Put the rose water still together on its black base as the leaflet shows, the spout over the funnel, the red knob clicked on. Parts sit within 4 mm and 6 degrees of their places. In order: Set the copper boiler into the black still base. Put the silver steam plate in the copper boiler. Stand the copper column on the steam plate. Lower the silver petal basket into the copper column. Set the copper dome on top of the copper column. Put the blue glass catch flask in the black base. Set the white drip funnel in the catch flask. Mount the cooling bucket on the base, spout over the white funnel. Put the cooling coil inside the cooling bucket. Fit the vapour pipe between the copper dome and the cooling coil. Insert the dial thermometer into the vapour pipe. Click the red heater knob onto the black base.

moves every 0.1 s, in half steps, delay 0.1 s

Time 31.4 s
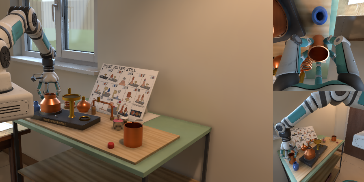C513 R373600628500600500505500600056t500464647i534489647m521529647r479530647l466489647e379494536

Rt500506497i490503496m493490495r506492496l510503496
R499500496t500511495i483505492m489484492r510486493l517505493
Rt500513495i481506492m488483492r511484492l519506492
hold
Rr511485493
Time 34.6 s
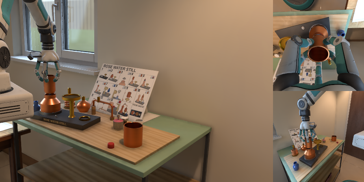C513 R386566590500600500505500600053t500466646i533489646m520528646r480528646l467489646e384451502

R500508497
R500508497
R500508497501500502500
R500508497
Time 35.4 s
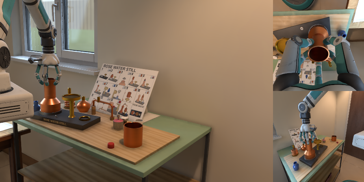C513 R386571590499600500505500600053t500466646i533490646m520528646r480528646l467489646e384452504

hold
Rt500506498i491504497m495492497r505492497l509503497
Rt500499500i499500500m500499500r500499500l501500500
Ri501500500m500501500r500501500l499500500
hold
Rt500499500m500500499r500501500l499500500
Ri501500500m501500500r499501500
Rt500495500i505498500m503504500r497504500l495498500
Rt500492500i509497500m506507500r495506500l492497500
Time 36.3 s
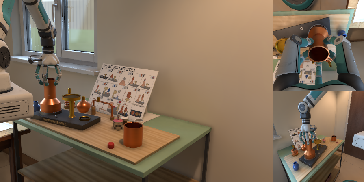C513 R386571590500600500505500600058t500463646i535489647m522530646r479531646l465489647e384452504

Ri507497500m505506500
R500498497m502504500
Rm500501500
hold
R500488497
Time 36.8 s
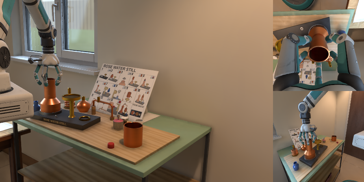C513 R386571590500600500505500600073t500456646i543486647m526536647r474536646l457486647e384452504

R500472497
R500460497
R499456496
R499466496
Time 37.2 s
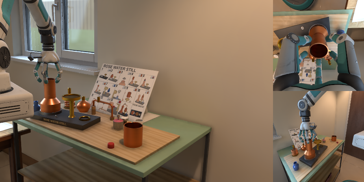C513 R386566590500600500505500600074t500456646i543486647m526536647r474536646l457486647e384450502

R500482497
hold
hold
hold
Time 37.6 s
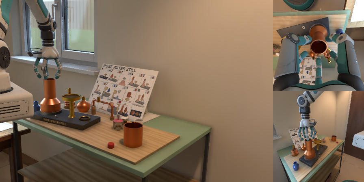C513 R386562590500600500505500600074t500456646i543486647m526536647r474536646l457486647e384449500

R505484496t500502500i497501500m498497500r502497500l503501500
R514472491t500506501i493503500m496494500r504494500l507502500
R540470482t500509501i490503500m494492500r505492500l510503500
R566480476t500511500i489504500m494491500r506491500l511504500
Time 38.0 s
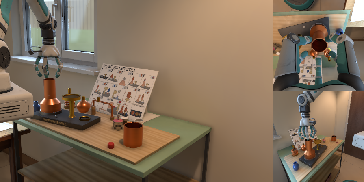C513 R388559589500600500505500600068t500458646i540487647m525534647r476534647l460487647e385448499

R589492472t500511500i489504500m493491500r507491500l511504500
R601504467t500511500i489504500m493491500r507490500l511504500
R602512463t500503499i496501499m498497499r502497499l504501499
R601520462499500498500t500507497i490503496m494492496r506492496l510503496
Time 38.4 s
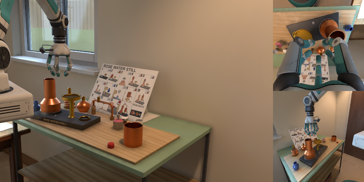C513 R405558584499600500505500600042t500471647i528491647m517524647r483524647l472491647e390447495

R597530460t500503500i497501500m499498500r501498500l502501500
R596536458t500502499i497501499m498498499r502498499l503501499
R592542457t500505498i493502497m495494497r505494497l507502497
R592546457t500500501i501500501m500500501r500500501l499500501
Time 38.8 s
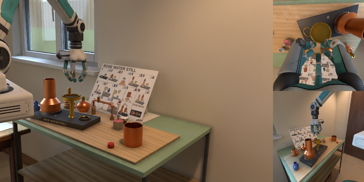C513 R426564576499600500504500600032t500476646i522493646m514519645r486519645l478493646e398447495

R590546458t500501500i498501500m499498500r501498500l502501500
R591546459t500497502i504499503m503504503r497504503l496499503
R590548461m502502501r498502501
R590548461i503499501r498502501
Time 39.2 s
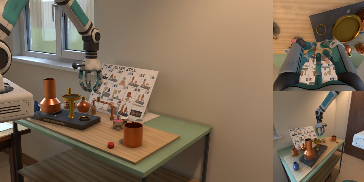C513 R446574568499600500505500600028t500477645i520494645m513517645r487517645l480494645e407451496

R590546461l499499500
R588546462
R581544466
R568540469
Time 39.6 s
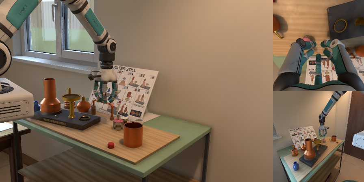C513 R465585561499600500504500600032t500476646i523493646m514519646r486519646l478493646e418457498

R550532476
R535524483
R521514490
R508508494
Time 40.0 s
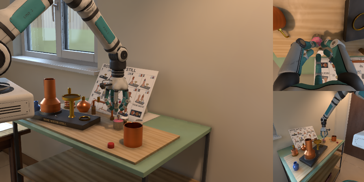C513 R477592556499600500505501600032t500476646i523493646m514519646r486519646l478492646e426462499

hold
hold
hold
R499504498t500503500i497501500m499498500r502498500l503501500
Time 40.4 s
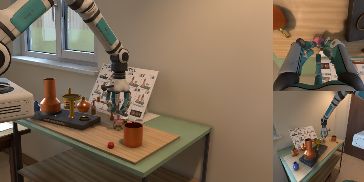C513 R478594555500600500505500600032t500476646i523493646m514519646r486519646l478492646e427463500

R500512497t500505500i495501500m498497500r503497500l504502500
R500520497
R500522497t500505500i495501500m497497500r503496500l504502500
R499518498t500505500i495502500m497497500r502496500l505501500
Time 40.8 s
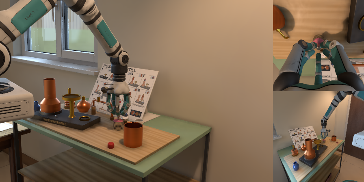C513 R478597555500600499505501600025t500480646i519494647m513517646r488517646l481494646e428464500

R499514498t500505500i495502500m497497500r502496500l505501500
Rt500505500i495502500m498496500r503496500l505501500
R500500497t500505500i495502500m498496500r503496500l505502500
Rt500505500i495502500m498496500r503496500l505502500
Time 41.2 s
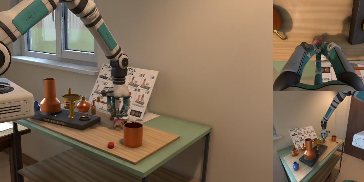C513 R478600556500600499505501600014t500486647i513496647m510513646r491513647l486495647e429466502

Rt500500499i499500499m497496500r500500499l501500499
Rt500503499i496501498m498498499r502497498l504501498
Rt500506497i491503495m496494496r506492495l509503495
Rt500510495i487504493m493491493r508489493l513504493
Rt500508496i489503494m495493495r506491495l510503494
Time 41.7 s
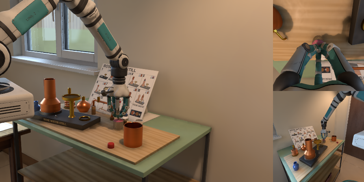C513 R478600556500600500505500600011t500488647i512496647m509511647r491512647l487496647e429466502

R500490497t500507496i490503494
R497476497
R492454499
R481434503
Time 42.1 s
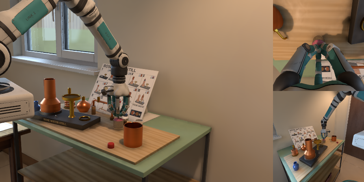C513 R478598556500600500505500600011t500488647i512496647m508511647r492511647l488496647e428465501

R467420510
R447416518
R433416523
R423424526t500508496i489503494m494492494r507490494l511503494
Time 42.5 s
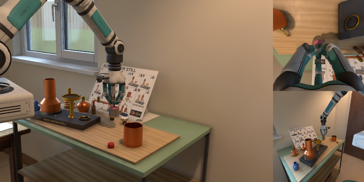C513 R471582558500600500505500600011t500488647i512496647m508511647r492511647l488496647e420456496

R418430527t500509495i488504493m493491493r508489493l512504493
R414436528i487504492m492490492r508488492l513504492
R412436530
R410440529
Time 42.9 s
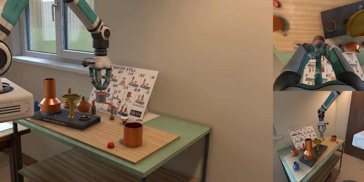C513 R454567564500600500505500600010t500489647i511496647m508511646r492511647l488496647e408449492

R410442529
R408444528
R407446529
R405448528
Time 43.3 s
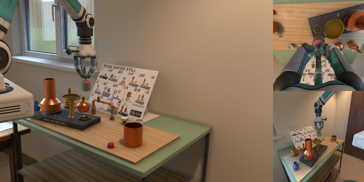C513 R434555571500600500505500600010t500489647i511496647m508511646r492511647l488496647e399444488

R404452529
R402458530
R401464534
R400472537
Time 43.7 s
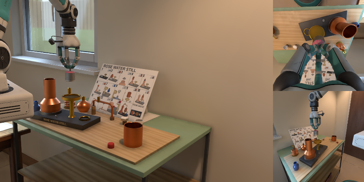C513 R414546578500600500505500600010t500489647i511496647m508511646r492511647l488496647e391443487

R405486536
R415498533
R432508528
R451512520
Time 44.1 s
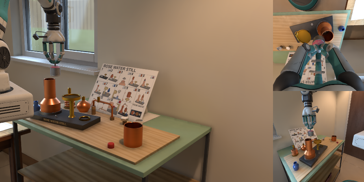C513 R394542586500600499505501600010t500489647i511496647m508511646r492511647l488496647e386444491

R469512510
R484508503
hold
Rt500510494m493491493
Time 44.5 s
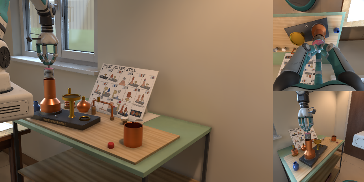C513 R386545589500600499505501600010t500489647i511496647m508511646r492511647l488496647e384446494

hold
hold
R500500497502500499500
R500504497502500496500
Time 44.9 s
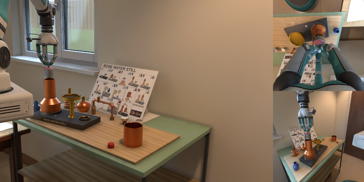C513 R386545589500600500505500600010t500489646i511496647m508511646r492511647l488496647e384446494

R497504497502500493500
R499506496
R499506496502500496500
R500506497
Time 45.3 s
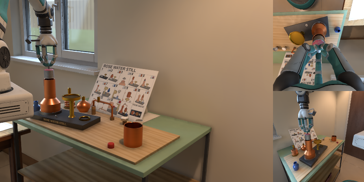C513 R386547589503600501505499600010t500489646i511496647m508511646r492511647l488496647e383446494

R500504497
hold
hold
hold
R500508497
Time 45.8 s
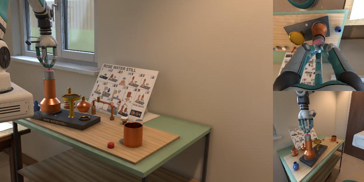C513 R386548589504600501505499600010t500489646i511496647m508511646r492511647l488496647e383446494

R500522497501500502500
R500534497
R500540497
R499544496
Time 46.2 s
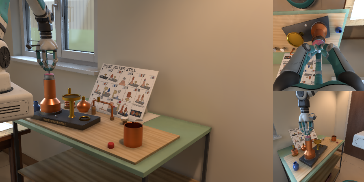C513 R386554589504600501505499600010t500489646i511496647m508511646r492511647l488496647e383447496

R499542496500500500500
R500536497
R500528497
R500520497
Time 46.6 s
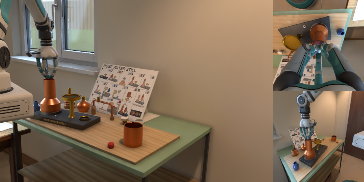C513 R386562589504600501505499600010t500489646i511496647m508511646r492511647l488496647e383449499

R499514496
hold
hold
R500498497
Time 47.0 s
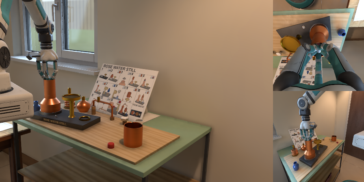C513 R386565589504600501505499600010t500489646i511496647m508511646r492511647l488496647e383450501

hold
Ri488504493r509488491l513504493
hold
Rt500505498i494502497m496495497r504494496l507502497
R499496498t500499500i499500500m499500500r500500501l500500499
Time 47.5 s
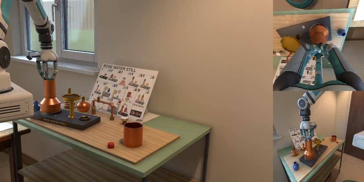C513 R386566589504600501505499600010t500489646i511497647m508511646r492511647l488496647e383450501

Ri501500500m500501500r499500500l499500500
R500496497m500500499r500500499
Rt500500499i501500499m501500499r500500499l500500499
Rt500499499i501499499m501501499r500501499l499500499
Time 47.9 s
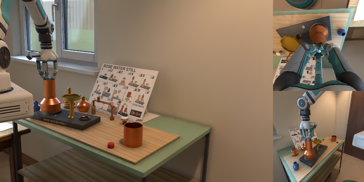C513 R386565590504600501505499600013t500487647i513496647m509512646r490513647l486496647e383450501

Rt500495500i505498500m503504500r497504500l495498500
Rt500494500i506498500l496498500
Rt500496500i505498500m502503501r499502500l497499500
Ri505498501
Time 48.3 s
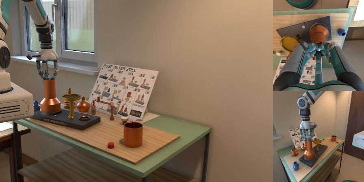C513 R386565589504600501505499600020t500483646i515495646m511515645r489515646l484495646e383450501

R499498496m501502501
R499494496t500498501
R499492496i504498502m501503501l498500501
Rt500499501m501501501l499500501
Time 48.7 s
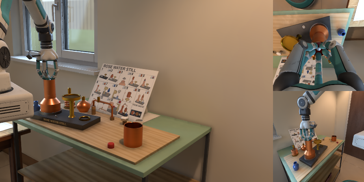C513 R386564589503600501505499600022t500482646i518494646m512516646r489515646l483494646e383450501

R500494497m500499500
Ri501500501m499498500
hold
Ri499501500
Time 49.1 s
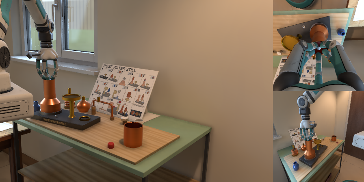C513 R386564589504600501505499600022t500481647i520493647m512516647r489515646l482494647e383449500

Ri498501499
R500490497t500497499i502500499m502502500r498502500l497499499
R502476499t500493499i505498499m504505500r496505500l494498499
R512462508i506498500m504506500r496505500l494498500
R529456525t500496500
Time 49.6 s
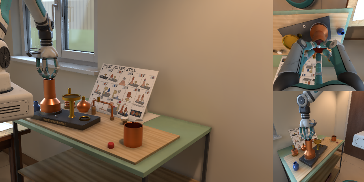C513 R387561590504600501505499600030t500477646i521493646m514518646r487518646l479493646e383449499

R549466545498500501500m501502500
R566486562
R574508571500500503500
R574526571
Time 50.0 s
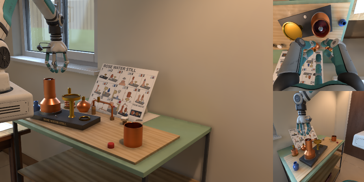C513 R398556601503600500505500600036t500474646i524492647m515521647r485521646l476492647e387453505

R573542564501500502500
R572556554
R569568544501500502500
R561576535
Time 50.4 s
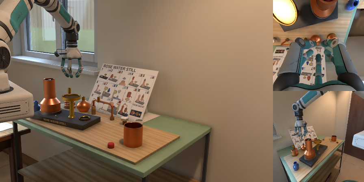C513 R413566615501600500505500600036t500474646i524492647m515521646r485521646l476492647e394466519

R550580525
R533580517
R519570507501500502500
R507554502
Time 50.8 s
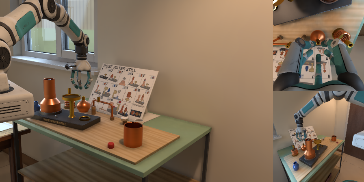C513 R422583620500600500505500600036t500474646i524492647m515521646r485521646l476492647e401480527

R502534499
R500518497
hold
hold
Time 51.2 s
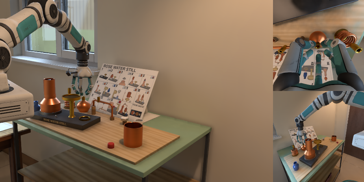C513 R423590621499600500505500600036t500474646i524492647m515521646r485521646l476492647e402485530

hold
R502506496t500503500i497501500m498497500r502497500l504501500
R503518497t500504500i495501500m497496500r503496500l505501500
R503528497t500504500l505502500
R500532497t500504500i495502500m497496500r503496500l505502500
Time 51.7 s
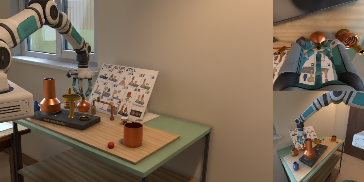C513 R424593621499600500505500600029t500477646i522493647m513518647r487518647l479493647e402486530

R499526496t500504500i495502500m497496500r503496500l505502500
R499518496t500504501i495502500m497496500r503496500l506502500
Rt500504501i495502500m497496500r503496500l506502500
R500500497t500505500i495502500m497496500r503496500l502500499
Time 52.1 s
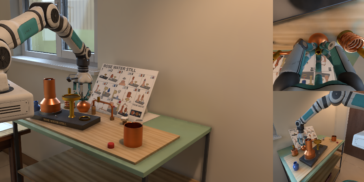C513 R424599621499600500505500600019t500482647i516495647m510514647r490514647l484495647e402489532

Rt500506500i497501500m497495500r503495500
Rt500503498i496501498m498497498r502497498l506502497
Rt500506496i491503494m495493494r506493494l512504494
Rt500509494i488504492m492490492r508490492l515505493
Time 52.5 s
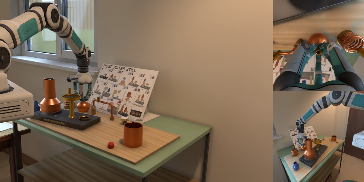C513 R424598621499600500505500600016t500484648i515495648m509512648r491512648l485495647e402490532

R500494497i488504493l513504493
R500482497t500508496m492491494
R499466496t500507496
R499442496
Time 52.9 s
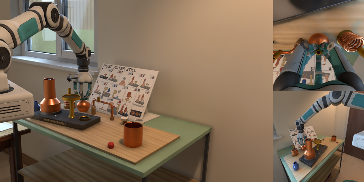C513 R424597621499600500505500600014t500485646i514496647m509512647r491512647l486496647e402489531

R498422494
R495402494t500509495i486504492m491489492r509489492l514505492
R492392491t500510495i485504491m490488491r509488491l516505491
R487388488t500510494i484505490r510487490l517505490
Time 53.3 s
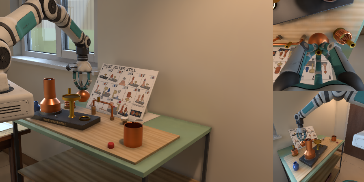C513 R423580620499600500505500600014t500485646i514496647m509512647r491512647l486496647e401481528

R482392481i484505491
R470402471m490488491r510487491
R459414461l516505491
R445426450
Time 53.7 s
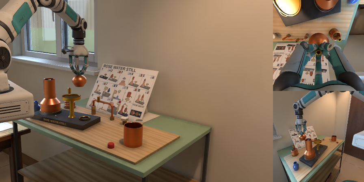C513 R418559616500600500505500600014t500485646i514496647m509512646r491512646l486496647e398469520

R434434446
R425436448
R423436452
R422444448
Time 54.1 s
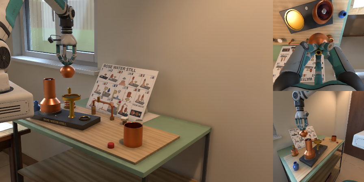C513 R404545605500600500505500600014t500485646i514496647m509512646r491512647l486496647e391456509

R426458440
R437480438
R451502445
R469522463
